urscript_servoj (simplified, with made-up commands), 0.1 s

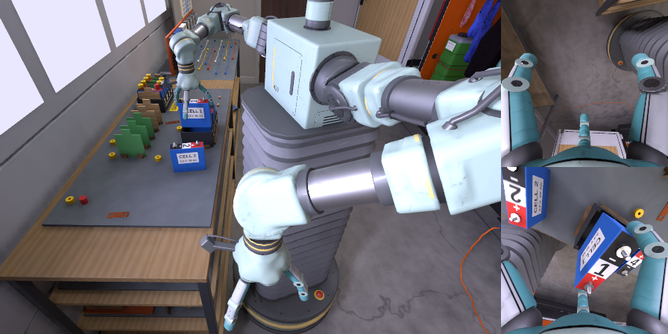R joints 105 83 -115 133 -126 97 -48, 317 -385 213, 1 0 -100, -36 -93 0, 142, tips 0 -112 126, 66 34 146, -75 38 143. L joints -24 115 2 126 -103 68 -68, 334 417 235, 0 0 -100, 0 -100 0, 142, tips 0 82 147, 71 -41 147, -71 -41 147. Torso joints 465. Base. Camera 438 640 729, -27 -72 -64, -94 34 1
right: servoj([1.8243, 1.4459, -2.0027, 2.3238, -2.1984, 1.6952, -0.8348])
right: rq_move(0)
right: set_thumb([0.000, -0.112, 0.126])
right: set_index([0.066, 0.034, 0.146])
right: set_middle([-0.075, 0.038, 0.143])
left: servoj([-0.4201, 1.9984, 0.0322, 2.2007, -1.7995, 1.1846, -1.1923])
left: rq_move(0)
left: set_thumb([0.000, 0.082, 0.147])
left: set_index([0.071, -0.041, 0.147])
left: set_middle([-0.071, -0.041, 0.147])
set_torso([0.465])
set_base([0.000, 0.000, 0.0000])

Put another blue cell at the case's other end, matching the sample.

right: servoj([1.8010, 1.4291, -2.0099, 2.3197, -2.2169, 1.6783, -0.8093])
right: set_index([0.047, 0.032, 0.149])
right: set_middle([-0.059, 0.036, 0.148])
left: servoj([-0.4178, 1.9969, 0.0294, 2.2009, -1.8004, 1.1846, -1.1934])
set_base([0.000, 0.000, 0.0002])
